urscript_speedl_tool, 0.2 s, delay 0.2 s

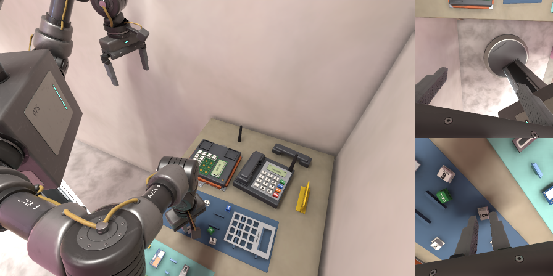R -71 713 308, 0 100 0, -80 0 -60, 19. L -249 360 648, 0 100 0, -62 0 -79, 110. Base. Camera 754, -1 71 70, 100 1 0

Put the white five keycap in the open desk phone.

speedl(in_tool([0.000, -0.001, 0.027, 0.00, 0.00, 0.00]), a=5) # right
rq_move(210) # right
speedl(in_tool([0.000, 0.000, 0.000, 0.00, 0.00, 0.00]), a=5) # left
rq_move(0) # left
set_base([0.000, 0.000, 0.00])
